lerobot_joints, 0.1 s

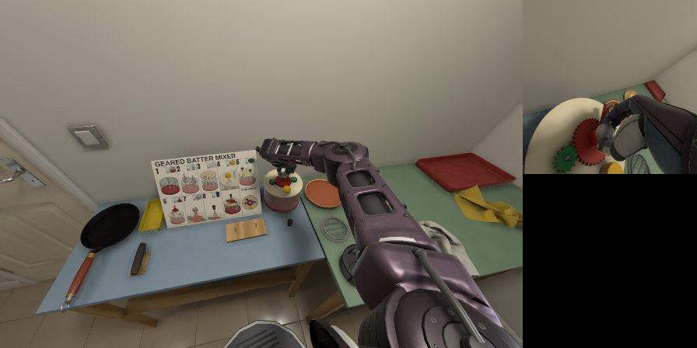R joints 83 34 -107 61 59 -79 112, 604 -319 176, -1 1 -100, 26 -97 -1, 20, tips 13 23 104, 21 56 105, 6 56 105, -8 34 48, -18 34 43. Torso joints 763. Base. Head -21 44. Camera 128 -32 707, 67 -25 -70, -36 -93 0
{"j1.pos": 82.6, "j2.pos": 34.3, "j3.pos": -107.3, "j4.pos": 61.3, "j5.pos": 58.9, "j6.pos": -79.4, "j7.pos": 112.3, "grip.pos": 25, "thumb_x.pos": 13.2, "thumb_y.pos": 22.8, "thumb_z.pos": 104.0, "index_x.pos": 20.9, "index_y.pos": 55.7, "index_z.pos": 105.4, "middle_x.pos": 5.5, "middle_y.pos": 55.9, "middle_z.pos": 105.2, "ring_x.pos": -8.3, "ring_y.pos": 34.4, "ring_z.pos": 48.2, "little_x.pos": -18.1, "little_y.pos": 34.4, "little_z.pos": 43.2, "t1.pos": 762.5, "forward.pos": 0.0, "left.pos": 0.0, "turn_left.pos": 0.0, "pan.pos": -20.8, "tilt.pos": 44.1}

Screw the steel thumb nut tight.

{"j1.pos": 89.1, "j2.pos": 30.0, "j3.pos": -122.6, "j4.pos": 58.4, "j5.pos": 71.2, "j6.pos": -75.7, "j7.pos": 118.4, "grip.pos": 31, "thumb_x.pos": 12.2, "thumb_y.pos": 19.8, "thumb_z.pos": 104.0, "index_x.pos": 22.0, "index_y.pos": 58.7, "index_z.pos": 105.4, "middle_x.pos": 5.5, "middle_y.pos": 59.9, "middle_z.pos": 105.3, "ring_x.pos": -8.1, "ring_y.pos": 33.4, "ring_z.pos": 49.2, "little_x.pos": -17.6, "little_y.pos": 34.0, "little_z.pos": 43.5, "t1.pos": 762.0, "forward.pos": -0.1, "left.pos": 0.1, "turn_left.pos": 0.0, "pan.pos": -20.8, "tilt.pos": 44.1}
